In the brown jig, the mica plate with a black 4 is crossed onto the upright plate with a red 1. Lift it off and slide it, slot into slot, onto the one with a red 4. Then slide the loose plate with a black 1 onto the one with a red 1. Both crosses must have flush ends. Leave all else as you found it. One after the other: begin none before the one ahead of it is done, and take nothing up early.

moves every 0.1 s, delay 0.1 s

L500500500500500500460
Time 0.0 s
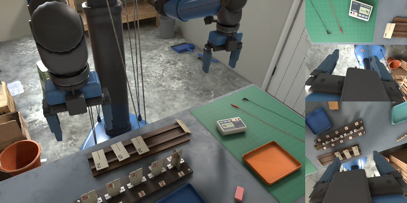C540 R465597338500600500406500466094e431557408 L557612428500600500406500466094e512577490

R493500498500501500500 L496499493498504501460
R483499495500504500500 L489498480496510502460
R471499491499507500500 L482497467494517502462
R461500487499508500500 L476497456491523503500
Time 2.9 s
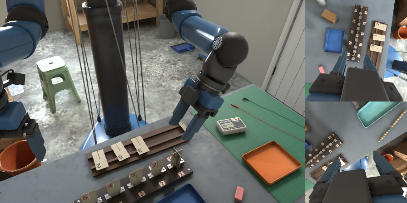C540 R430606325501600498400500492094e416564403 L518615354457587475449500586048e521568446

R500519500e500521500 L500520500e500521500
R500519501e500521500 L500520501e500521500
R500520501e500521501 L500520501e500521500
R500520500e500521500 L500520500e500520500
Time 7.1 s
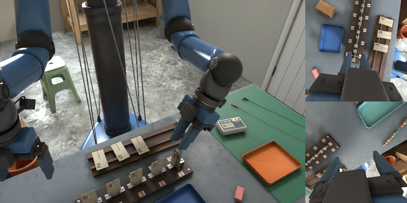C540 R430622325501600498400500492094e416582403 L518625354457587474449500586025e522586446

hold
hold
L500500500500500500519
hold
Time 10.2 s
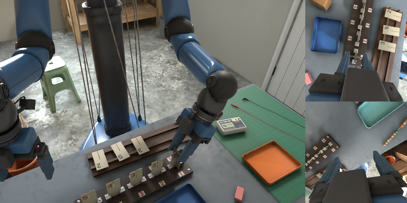C540 R430622325501600498400500492094e416582403 L518638354457587475449500586035e521586446

L500478500
L500476500
L500474500
L500474500
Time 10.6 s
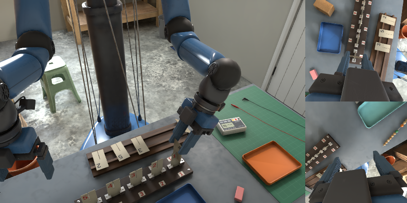C540 R430622325501600498400500492094e416582403 L518628354457587474449500586035e521586446

L500478500
L498483500
L493484497
L485486492
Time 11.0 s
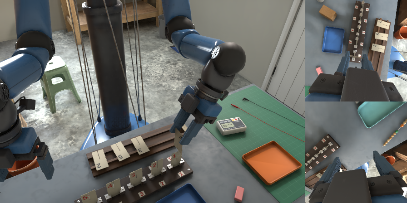C540 R430622325501600498400500492094e416582403 L518619354457587474449500586035e522585444

L472492485
L460497479
L455499476
L454500475
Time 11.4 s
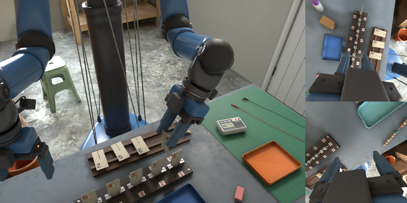C540 R431622325501600498400500492094e416582403 L507615348457587475449500586035e518582439

L455500476
L456499477
L461500479
L468500482
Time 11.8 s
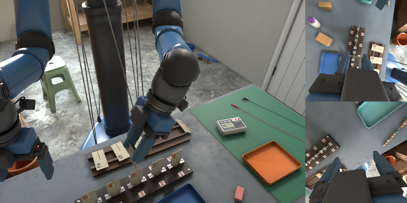C540 R430622325501600498400500492094e416582403 L487615336457587475449500586035e510574430

L478503488
L489506494
L496505499
hold
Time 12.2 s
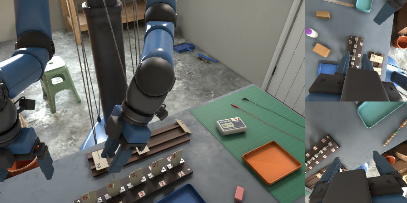C540 R430622325501600498400500492094e416582403 L477617330457587475449500586035e505568425

hold
hold
L500505500
L500510499
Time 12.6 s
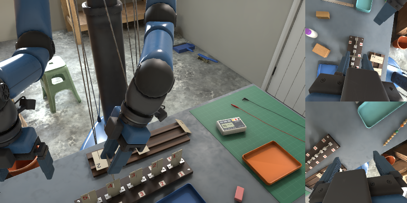C540 R430622325501600498400500492094e416582403 L477617330457587475449500586035e505569425

L500509499
L501507500
hold
L500501501
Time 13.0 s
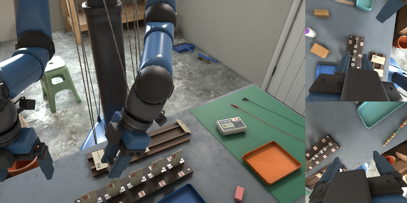C540 R430622325501600498400500492094e416582403 L477621330457587475449500586035e505568425

hold
hold
hold
L500501500
L500502500
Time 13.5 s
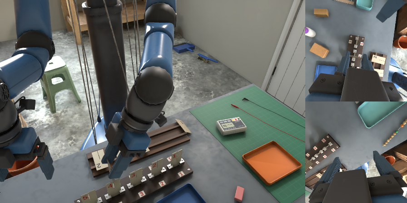C540 R430622325501600498400500492094e416582403 L477621330457587475449500586035e505568425

L499502500
hold
L500501501
hold
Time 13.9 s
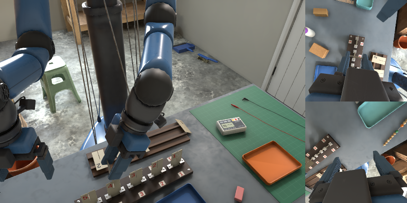C540 R430622325501600498400500492094e416582403 L477622330457587475449500586035e505568425

L500502500
L500503500
L500503500
L500504501
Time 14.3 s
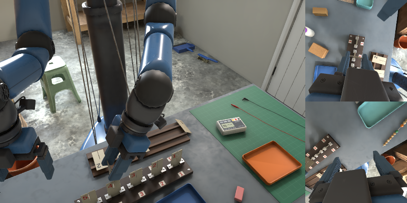C540 R430622325501600498400500492094e416582403 L477623330457587475449500586035e505568425

L500504500
L500505500
L500504500
L500504501
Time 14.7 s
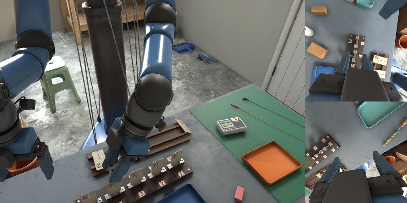C540 R430622325501600498400500492094e416582403 L477626330457587475449500586035e505568425

L500504500
L500505500
L500505500
L500505501
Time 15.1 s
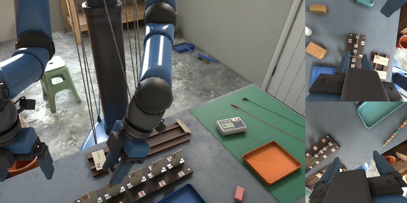C540 R430622325501600498400500492094e416582403 L477628330457587475449500586035e505568424

L500504500
L500504500
L500504500
L500505501
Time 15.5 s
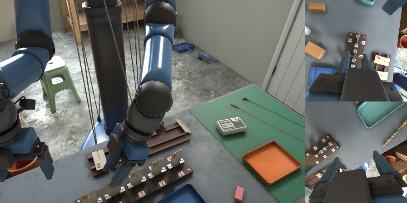C540 R430622325501600498400500492094e416582403 L477630330457587475449500586035e505567424

L501503500
L502501500
L500500500
L498500501
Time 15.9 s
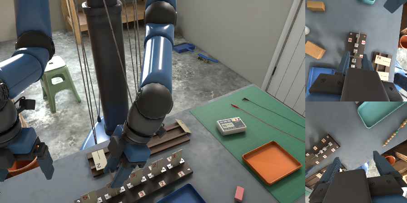C540 R430622325501600498400500492094e416582403 L477631330457587475449500586035e505567424

L499500500
L501500500
L501500500
L499501501
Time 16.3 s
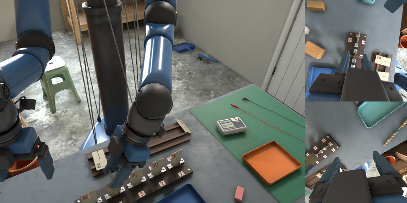C540 R430622325501600498400500492094e416582403 L477631330457587475449500586035e505567424

L499502501
L500503500
L500505500
L500505500
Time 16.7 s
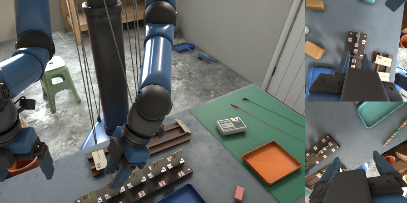C540 R430622325501600498400500492094e416582403 L477633330457587475449500586035e505567424

L500505500
L500505501
L500505501
L500505500
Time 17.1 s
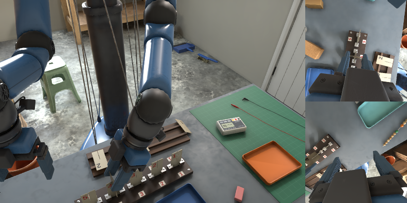C540 R430622325501600498400500492094e416582403 L477635330457587474449500586035e505566423

L500504500
L500504500
L500505500
L500505500
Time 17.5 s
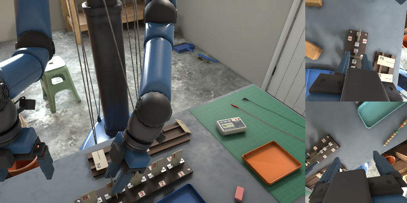C540 R430622325501600498400500492094e416582403 L477637330457587475449500586035e505564422

L500505501
L500504500
L500504500
L500502500
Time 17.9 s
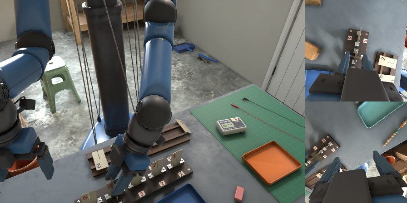C540 R430622325501600498400500492094e416582403 L477640330457587475449500586035e505563421

hold
hold
hold
L500501501500500500513
hold
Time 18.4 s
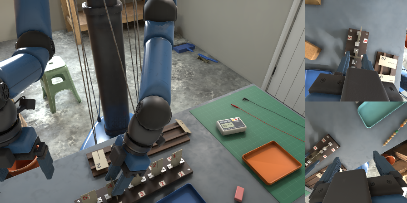C540 R430622325501600498400500492094e416582403 L477640330457587474449500586035e505562420

L500500500
hold
hold
L500500501
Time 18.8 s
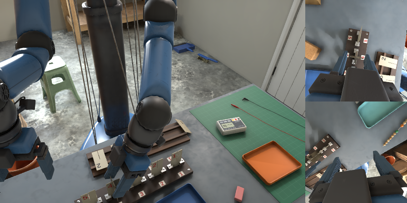C540 R430622325501600498400500492094e416582403 L477640330457587474449500586048e505562420

hold
hold
hold
L500487500
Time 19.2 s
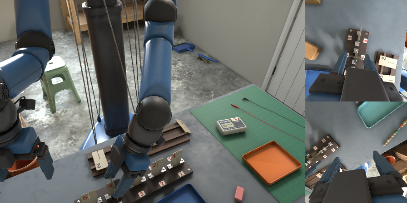C540 R430622325501600498400500492094e416582403 L477640330457587475449500586048e505562420

L501476502500500500533
L508477509498500498500
L515482516497500497500
L518486521496500496500
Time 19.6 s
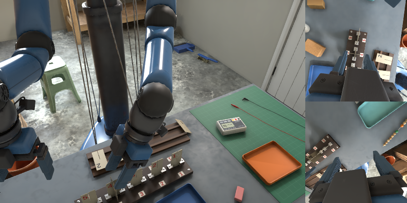C540 R430622325501600498400500492094e416582403 L479632332459587473449503586052e505570426

L525494528494499494500
L532503536493499493500
L535506540494499492500
L535506540496499492500
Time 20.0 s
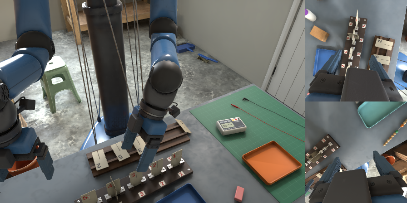C540 R430622325501600498400500492094e416582403 L491630346468588465449515584081e508586444

L535506541498499492500
L535506542501500493500
L535507542504500493500
L535507542507500493500
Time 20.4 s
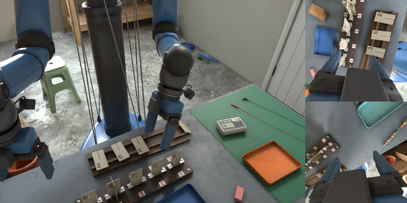C540 R430622325501600498400500492094e416582403 L505632365478590463450522584081e510596462

L535507543511501494500
L535507544514501494500
L535508545515501494500
L533509543515501494500
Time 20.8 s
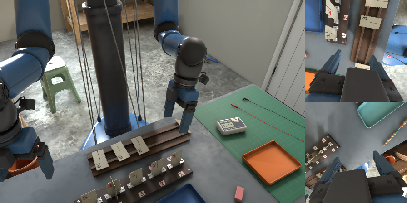C540 R430622325501600498400500492094e416582403 L520635384486597479452512587081e512599471

L527515535513501495500
L519522524509501497500
L510522513505500498500
L503516505502500499500
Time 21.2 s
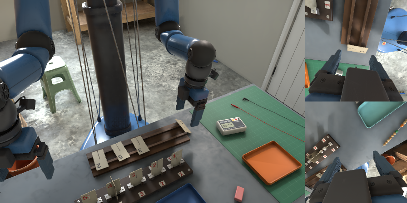C540 R430622325501600498400500492094e416582403 L530642398491599495453501589081e513600476

L500509501
hold
hold
hold
L500506500
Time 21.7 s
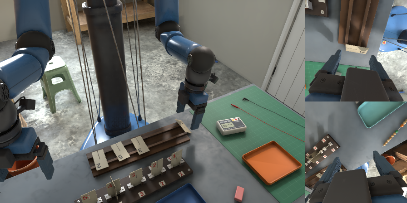C540 R430622325501600498400500492094e416582403 L530646398492600496454500589081e513600477

L500512500
L500515500
L500514500
L500512501
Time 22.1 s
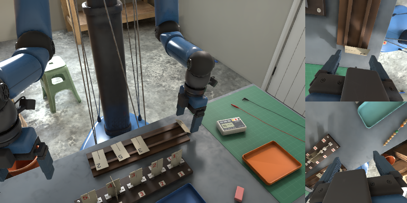C540 R430622325501600498400500492094e416582403 L530650398492600496454500589081e513600477

L500508500
L500504500
hold
hold
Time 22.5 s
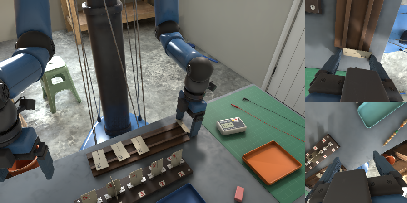C540 R430622325501600498400500492094e416582403 L530654398492600496454500589081e513600477

L500499500500500500481
hold
hold
hold
hold
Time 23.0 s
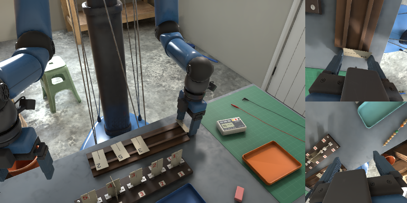C540 R430622325501600498400500492094e416582403 L530654398492600496454500589069e513600477

hold
hold
L500500500500500500490
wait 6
L500489501
